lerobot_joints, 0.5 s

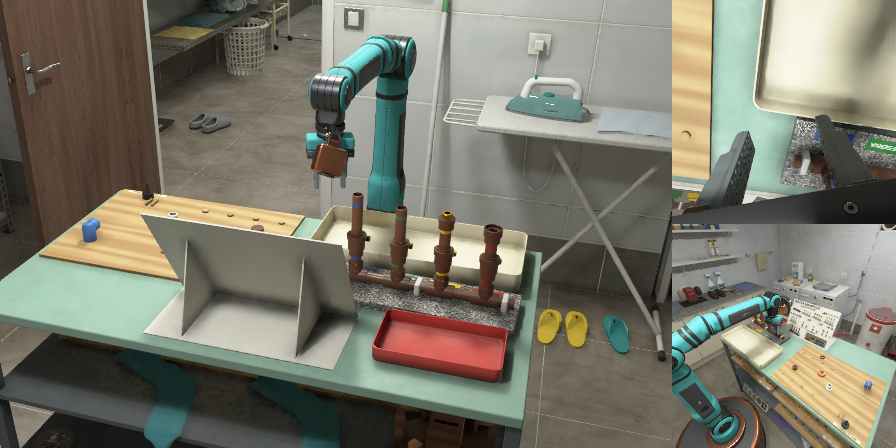R joints -28 -8 97 0 90 -26, 517 239 1059, 0 0 -100, -80 60 0, 52. Base. Camera 1664 1472 1811, -61 -65 -46, -73 68 2
{"j1.pos": -27.5, "j2.pos": -7.8, "j3.pos": 97.3, "j4.pos": 0.2, "j5.pos": 90.3, "j6.pos": -25.5, "grip.pos": 48, "forward.pos": 0.0, "left.pos": 0.0, "turn_left.pos": 0.0}

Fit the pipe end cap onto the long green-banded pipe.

{"j1.pos": -13.6, "j2.pos": -8.3, "j3.pos": 104.6, "j4.pos": -0.1, "j5.pos": 83.5, "j6.pos": -39.5, "grip.pos": 48, "forward.pos": 0.0, "left.pos": 0.1, "turn_left.pos": 0.0}
